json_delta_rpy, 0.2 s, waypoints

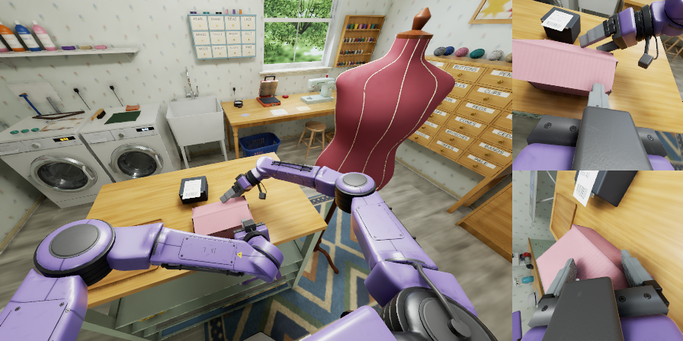R 613 -92 94, 3 79 -61, 53 -53 -66, 84. L 439 -110 141, 84 -3 -54, -4 -100 0, 0. Base. Camera 116 -30 665, 71 -27 -65, -36 -93 0

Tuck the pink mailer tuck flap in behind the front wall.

{"right": {"position": {"x": -1.7, "y": 0.8, "z": -1.5}, "rotation": {"roll": 0.0, "pitch": 0.7, "yaw": -0.1}, "grip": 0.89}, "left": {"position": {"x": 13.6, "y": 0.6, "z": -17.3}, "rotation": {"roll": 0.0, "pitch": -0.1, "yaw": 0.2}}}
